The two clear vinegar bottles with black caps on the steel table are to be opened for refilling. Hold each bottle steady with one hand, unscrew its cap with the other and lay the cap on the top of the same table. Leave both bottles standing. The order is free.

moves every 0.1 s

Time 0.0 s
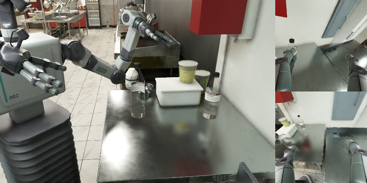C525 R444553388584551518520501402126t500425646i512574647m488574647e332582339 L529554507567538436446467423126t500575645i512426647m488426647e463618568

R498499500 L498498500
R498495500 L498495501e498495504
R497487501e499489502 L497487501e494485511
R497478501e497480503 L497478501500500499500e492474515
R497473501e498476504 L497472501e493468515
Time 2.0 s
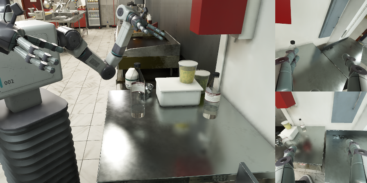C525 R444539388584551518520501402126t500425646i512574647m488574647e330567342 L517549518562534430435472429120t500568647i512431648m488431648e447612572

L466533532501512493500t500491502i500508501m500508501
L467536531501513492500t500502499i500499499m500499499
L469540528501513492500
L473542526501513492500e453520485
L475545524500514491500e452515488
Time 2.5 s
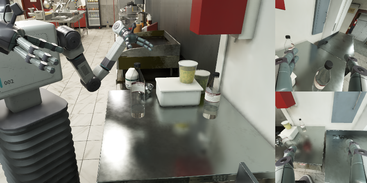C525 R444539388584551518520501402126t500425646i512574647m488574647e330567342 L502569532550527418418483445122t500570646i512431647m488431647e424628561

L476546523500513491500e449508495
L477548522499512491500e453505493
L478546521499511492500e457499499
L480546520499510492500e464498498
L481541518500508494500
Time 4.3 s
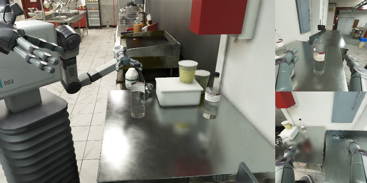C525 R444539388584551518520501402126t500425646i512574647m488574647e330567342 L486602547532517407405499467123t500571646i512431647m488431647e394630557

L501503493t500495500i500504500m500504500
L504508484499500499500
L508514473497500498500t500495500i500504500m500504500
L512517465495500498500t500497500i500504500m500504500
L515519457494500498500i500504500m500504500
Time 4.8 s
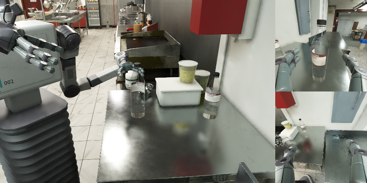C525 R444539388584551518520501402126t500425646i512574647m488574647e330567342 L491609534532512406405500468111t500564646i512437647m488437647e394633550

L515519453494500497500t500498500i500504500m500504500
L515517453495500498500t500498500i500504500m500504500
L514513457497500499500t500497500i500504500m500504500
L511508465t500497500i500504500m500504500e504504478
L509505472t500497500i500504500m500504500
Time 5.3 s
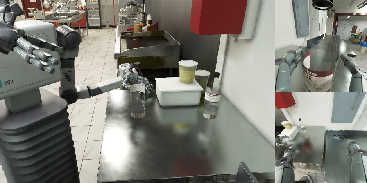C525 R444539387584551518520501402126t500425646i512574647m488574647e330567342 L498616513532505405405500468101t500560646i512442647m488442647e395636535

L506502479t500497500i500504500m500504500
L505501484t500497500i500504500m500504500
L503500492t500497500i500504500m500504500
Lt500497500i500504500m500504500
L499499501t500496500i500504500m500504500
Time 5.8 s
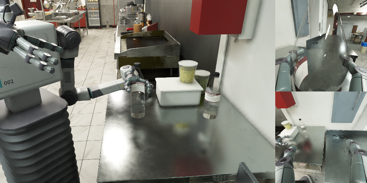C525 R444539387584551518520501402126t500425646i512574647m488574647e330567342 L500617507532506405405500468091t500556646i512448647m488448647e396637532

Lt500496500i500504500m500504500
Lt500496500i500505500m500505500
Lt500497500i500505500m500505500
Lt500497500i500505500m500505500
Lt500496500i500505500m500505500
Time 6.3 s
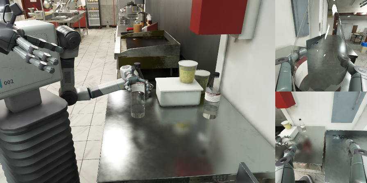C525 R444539387584551518520501402126t500425646i512574647m488574647e330567342 L500617507532506405405500468079t500551646i512455647m488455647e396637532

Lt500496500i500505500m500505500
Lt500496500i500505500m500505500
Lt500496500i500505500m500505500
Lt500496500i500505500m500505500
Lt500496500i500505500m500505500
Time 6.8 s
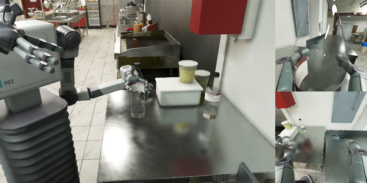C525 R444539387584551518520501402126t500425646i512574647m488574647e330567342 L500617507532506405405500468066t500545646i512462647m488462647e396637532

Lt500496500i500505500m500505500
Lt500495500i500505500m500505500
Lt500495500i500505500m500505500
Lt500495500i500505500m500505500
Lt500495500i500505500m500505500
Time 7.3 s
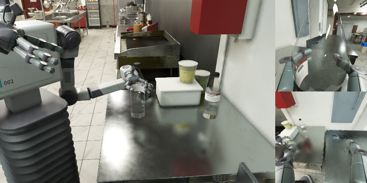C525 R444539387584551518520501402126t500425646i512574647m488574647e330567342 L500617507532506405405500468052t500538646i512469647m488468647e396637532

Lt500495500i500505500m500506500
L499499500t500495500i500506500m500501500
Lt500494499i500505499m500505499
Lt500481495i500514496m500514496
Lt500470489i500522492m500524492
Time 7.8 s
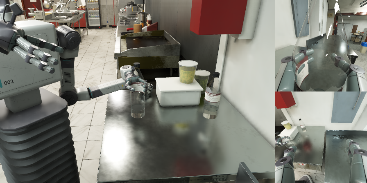C525 R444539387584551518520501402126t500425646i512574647m488574647e330567342 L500617507532506405405500468040t500531644i512474645m488474645e396637532

Lt500469488i500524492m500524492
L499498501t500473490
L499492500i500519495
L499486498
L498482489
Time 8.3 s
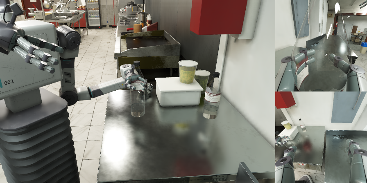C525 R444539388584551518520501402126t500425646i512574647m488574647e330567342 L500614506532505405405500468035t500528643i512477644m488476644e396637532

L497482479
L497487467500499499500
L496493458500498500500
L495496453500497500500e483497488
L495497451500497500500e479495505
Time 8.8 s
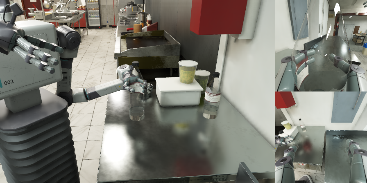C525 R444539387584551518520501402126t500425646i512574647m488574647e330567342 L499610486535505406406500465035t500528643i512477644m488476644e392637525

L495499451500496500500e481494518
L495499451500496500500e486495523
L495499451500496500500e492496522
L496498451501496500500e498497517
L496499452501496500500e501499506
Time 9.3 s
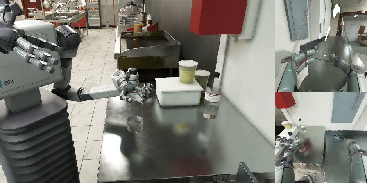C525 R444539388584551518520501402126t500425646i512574647m488574647e330567342 L498610463541505409409500459035t500528643i512477644m488476644e386634534

L495499452500496500500e505501502
L495499450500495500500e507503498
L495498451500496500500e512504497
L495498451500496500500e514505491
L496499453501496500500e516505488
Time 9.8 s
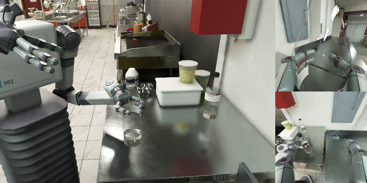C525 R444539387584551518520501402126t500425646i512574647m488574647e330567342 L496610434548505412412500452034t500528643i512477644m488476644e390636532

L496499452501497500500e515505482
L496498453500497500500e515504478
L496500457e514503478
L497501463
L498504473
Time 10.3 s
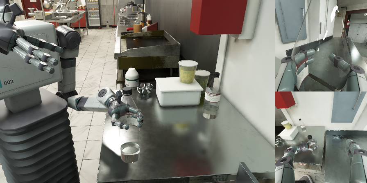C525 R444539387584551518520501402126t500425646i512574647m488574647e330567342 L494611412551505414414500449034t500528643i512477644m488476644e397637523

L498508481
L498510490
L499509495
L500509499
L500508501
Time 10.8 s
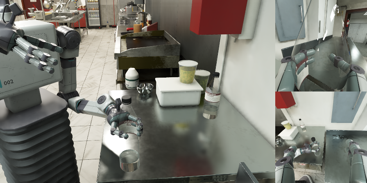C525 R444539387584551518520501402126t500425646i512574647m488574647e329567342 L494616407551505414414500449034t500528643i512477644m488476644e399638521

L500505502
hold
hold
hold
Le506501505
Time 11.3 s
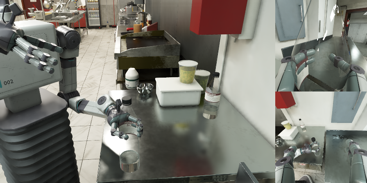C525 R444539387584551518520501402126t500425646i512574647m488574647e330567342 L494617407551505414414500449034t500528643i512477644m488476644e400638522

Le515502513
Le520502518
Le521500518
R502499504501500501500t500504500i500496500m500496500 Lt500484496i500511498m500512498e518499515
R506501508503499503500t500510500i500490500m500490500 L499500501t500497500i500502500m500502500e511499509
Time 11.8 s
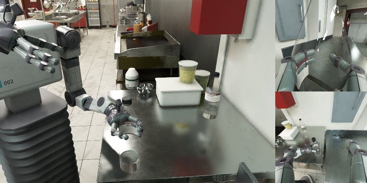C525 R444539388584551519520503402126t500428646i512571647m488571647e330567342 L494617407551505414414500449036t500529643i512477644m488476644e408638529

R512503513506498505500t500512500i500489500m500489500 Lt500501500i500499500m500499500e504500503
R518505519509497508500t500510499i500489499m500489499 Li500499500m500499500
R522507526510497511500t500508500i500489500m500489500 Lt500500499i500499500m500499500
R525509532510497514500t500506500i500489500m500489500 Lt500501500i500499500m500499500
R526510536510497516500t500505500i500488500m500488500 L499499502t500507501i500491501m500491501
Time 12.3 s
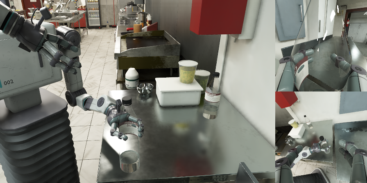C525 R455543400572562532523522405094t500442646i512553647m488553647e346565344 L494617407551505414414500449043t500533643i512473644m488472645e409638530

R525512540509497517500t500506500i500489500m500489500 Lt500516502i500481502m500482502
R523513542507498517500t500507500i500489500m500489500 Lt500522501i500472501m500475501
R521514543505498518500t500508500i500488500m500488500 Lt500520501i500475501m500479501
R520515543503499518500t500509500i500488500m500488500 Lt500518500i500481500m500482500
R518516542501500518500t500509500i500495500m500495500 Lt500517500i500485500m500484500
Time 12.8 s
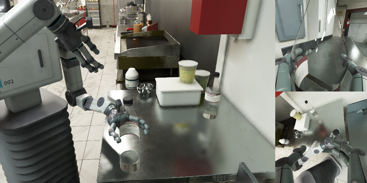C525 R465551419551576541517538409068t500452646i512537647m488537647e370560354 L494617407551505414414500449097t500558645i512442647m488445647e408638530

R515518542499502519500t500509500i500496500m500496500 Lt500512501i500488500m500485500
R513518540497503519500t500509500 Lt500508500
R511519539496504518500t500501500 Lt500504500
R509518535494505516500t500510498i500490498m500490498 Lt500501500
R507518532492506515500t500504500i500499500m500499500 L497498503
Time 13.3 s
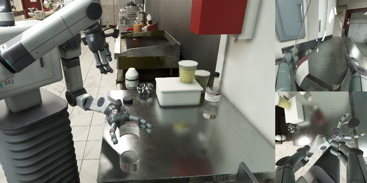C525 R472561439525590535500536407053t500462646i512532646m488532646e389551370 L494617407551505414414500449125t500572646i512430646m488430647e408638530

R506518530490507515500t500508499i500495499m500495499 L493498509
R505517526489509514500t500500501i500504501m500504501 L488498518
R504515523489509512500t500499500 L484497526
R504513519488510509500e515481533 L480496533
R503512516488510508500e512478532 L477495542e484488547
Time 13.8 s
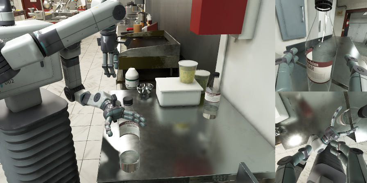C525 R475571452505599511477512404049t500466645i512532647m488532647e401543388 L487616420551505414414500449124t500571646i512430647m488430647e403636541

R502508512489509506500e509477529 L480495550e489483557
R501507508491507504500e506485522 L489499554e503477566
R502501504494505502500e504488516 L502497553e525465573
R500500502497502500500 L516499545e545458569
R499499499499501500500 L526501539
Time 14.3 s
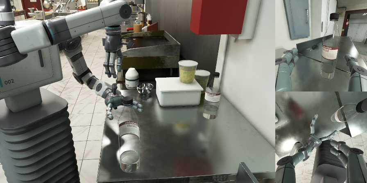C525 R476574455500600500468500405050t500466645i512533647m488533647e404535398 L488616446551505414414500449124t500571646i512430647m488430647e409621574

L533503531
L538504527
R498499500 L541503524500496499500
L542503523499492500500
L539503522498486500500
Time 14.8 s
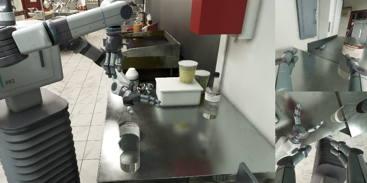C525 R477574455500600500467500405050t500466645i512533647m488533647e403535398 L509619459557505418418499443124t500571646i512430647m488430647e437597591

L535503519498482499500e459550476
L529502516498481499500e448561461
L527503513498481499500e462548461
L525502511498481499500e491523476
L525503511499480499500e517504491
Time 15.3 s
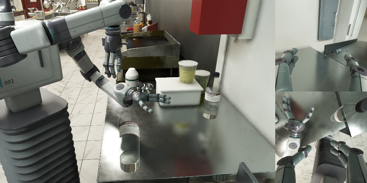C525 R476574455500600500467500405050t500466645i512533647m488533647e403535398 L525620467580501441441498420124t500571646i512430647m488430647e420618577

L525503512499479499500e528498495
L524503512500480500500e529499492
L523501512500480500500e528501489
L522500511501479501500e528502485
L522499511501479501500e529502482
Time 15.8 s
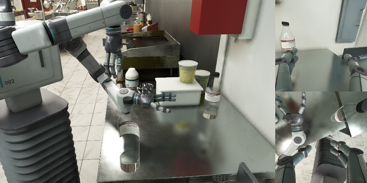C525 R476574455500600500467500405050t500466645i512533647m488533647e404535398 L538622474596501473473498404124t500571646i512430647m488430647e435618573

L522498511501480502500e528502480
L523498511501480503500e530501479
L524497511501480504500e535495479
L524496513500480504500e539489480
L524494514500480504500e538487480
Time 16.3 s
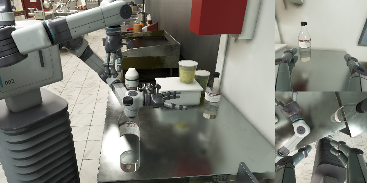C525 R476574455500600500467500405050t500466645i512533647m488533647e403535398 L550622481600506504505498400124t500571646i512430647m488430647e451616563

L524493514500480504500e535488478
L526491515500480505500e533487476
L526490516500481505500e530486477
L525488516499483505500e526486478
L524487516499485504500e522487480
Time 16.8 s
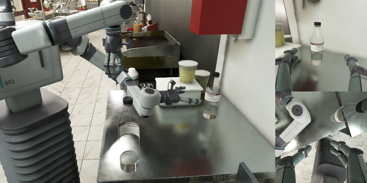C525 R476574455500600500467500405050t500466645i512533647m488533647e403535398 L565618490591515540540500408124t500571646i512430647m488430647e467609552

L519487513499489503500e517489485
L512490510499492502500e512492490
L505494505
hold
hold
hold
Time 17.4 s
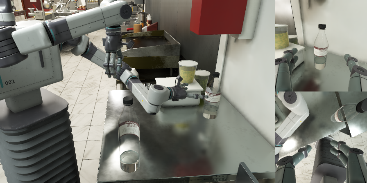C525 R476574455500600500467500405050t500466645i512533647m488533647e403535398 L570616494586517548549500413124t500571646i512430647m488430647e472605548

hold
hold
R497498499 L498498499
hold
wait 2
R498498500500511500500e499491503 L505502504501500499500t500495500i500505500m500505500
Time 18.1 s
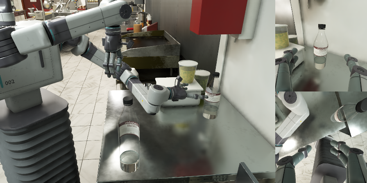C525 R476574455500600500467500405050t500466645i512533647m488533647e403535398 L570616494586517548548500413124t500571646i512430647m488430647e472605548

R498498500500524500500 L514506509
R498498500500539499500 L524511515502500497500i500505500
R498500500500547500500 L532515518502500495500t500497500i500505500m500504500
R499499500500552500500 L539518522503500494500i500505500m500504500
R499498500500553500500 L543517524503501495500t500498500i500505500m500504500
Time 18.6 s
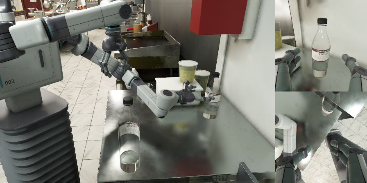C525 R476574455500600500421500438050t500466645i512533647m488533647e403532398 L582621500587511549549500413111t500565646i512438647m488436647e474604546

R498498500500554499500 L543514525503501496500t500497500i500505500m500504500
R497498500500552500500 L538510522501501497500i500505500m500504500
R497499499500553500500 L531506518t500497500i500505500m500504500
R497499499500553500500 L524503514t500497500i500505500m500504500
R498499500500553500500 L519501511t500497499i500505500m500504500
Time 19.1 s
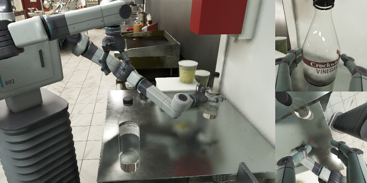C525 R476574455500600500407500537050t500466645i512533647m488533647e402530398 L603628512587505549549500413099t500561646i512446647m488443647e478602538

R498498500500553500500 L514500508500500500500t500497499i500505500m500504500
R498498500500553500500 L507499505t500496500i500505500m500504500
R498498500500554500500 Lt500496500i500505500m500504500
R498499500500553500500 Lt500496500i500505500m500504500
R498499500500553499500 L498497500t500496500i500505500m500504500
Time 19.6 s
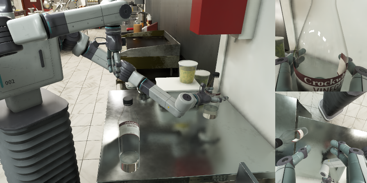C525 R476574455500600500476500597050t500466645i512533647m488533647e402528398 L607629514587505549549500413087t500555646i512453647m488449647e479602536

R498499500500553499500 Lt500496500i500505500m500505500
R498498500500551500500 Lt500496500i500505500m500505500
R498498500500543500500 Lt500496500i500505500m500505500
R498498500500533500500 Lt500496500i500505500m500505500
R498499500500519500500 Lt500496500i500505500m500505500
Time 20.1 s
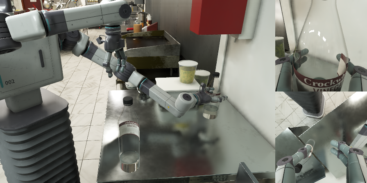C525 R476574455500600500549500587050t500466645i512533647m488533647e401526398 L607629514587505549549500413076t500550646i512459647m488455647e479601535

Lt500496500i500505500m500505500
Lt500496500i500505500m500505500
Lt500496500i500505500m500505500
Lt500495500i500505500m500505500
Lt500495500i500505500m500505500
